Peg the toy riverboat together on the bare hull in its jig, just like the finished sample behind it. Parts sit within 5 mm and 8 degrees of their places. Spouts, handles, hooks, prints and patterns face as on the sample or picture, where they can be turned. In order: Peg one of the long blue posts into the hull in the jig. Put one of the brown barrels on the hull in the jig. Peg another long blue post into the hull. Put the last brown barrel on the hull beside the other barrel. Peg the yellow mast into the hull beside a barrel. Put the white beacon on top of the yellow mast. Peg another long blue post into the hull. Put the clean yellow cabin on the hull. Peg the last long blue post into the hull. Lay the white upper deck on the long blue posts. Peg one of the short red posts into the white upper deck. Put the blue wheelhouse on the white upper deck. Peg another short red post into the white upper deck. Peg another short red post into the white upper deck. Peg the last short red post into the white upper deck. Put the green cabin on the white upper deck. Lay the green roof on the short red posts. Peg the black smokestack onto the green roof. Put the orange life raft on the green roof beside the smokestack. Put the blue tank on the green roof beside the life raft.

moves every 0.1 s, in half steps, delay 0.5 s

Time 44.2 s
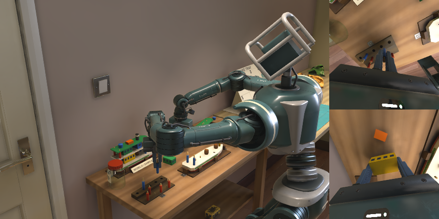C521 R521693635499600501589501454065e592614658 L490680561499600500599501511009e499614489

R603484512500470500500 L578492574502470499500e496476601
R604488514500472500500 L579496576502470499500e502480605
R604492514501472497500 L578500577502472499500e509480605
R589500511501474497500 L576504574500472500500e518484605
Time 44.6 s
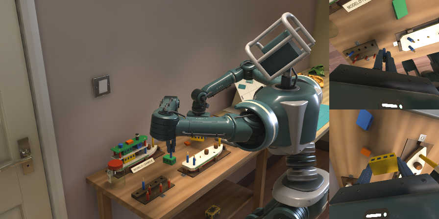C521 R543687638499600501597501474065e610607670 L506672576499600500595501530009e495606506

R570508509499480498500 L576510574500470500500e525490606
R541514506499488498500 L574520570502472499500e530498599
R519518502 L568532566502476499500
R507514501502498499500 L551544551502482499500
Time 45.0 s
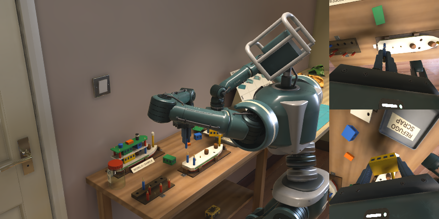C521 R566684641498600501600502496065e631604677 L523671593499600500587501550009e495601529

L533548535502486499500
L515542517
L505532504
L501516502
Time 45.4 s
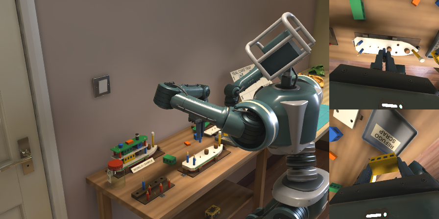C521 R579686643499600501600501509065e640606679 L540674610499600500574501567009e501601552

hold
L500500500
hold
hold
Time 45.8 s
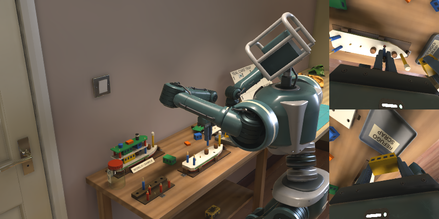C521 R579687643499600501600500510065e640606679 L546683616500600500568500573009e504606559

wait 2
L499510498500498500500
L499518498
L499520498
L500520500
L501518502
